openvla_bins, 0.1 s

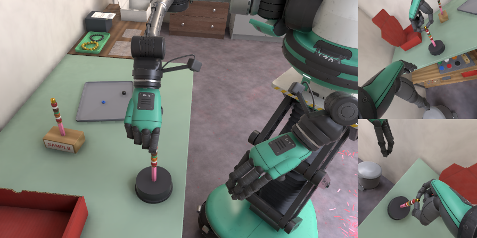R -61 63 644, -5 76 64, -1 64 -77, 1, tips 17 34 106, 19 57 108, 6 44 66, -10 41 59, -22 41 54. L 165 131 592, -6 77 64, 97 -10 21, 96, tips 15 12 123, 21 -106 124, 4 -106 125, -13 -107 122, -28 -104 102. Camera 617, 5 -77 -64

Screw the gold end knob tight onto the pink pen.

128 128 128 127 154 150 0 128 128 128 128 128 128 128 128 127 128 128 128 128 128 128 128 128 128 128 128 128 255 128 128 128 128 128 128 128 128 128 128 128 128 128 128 128
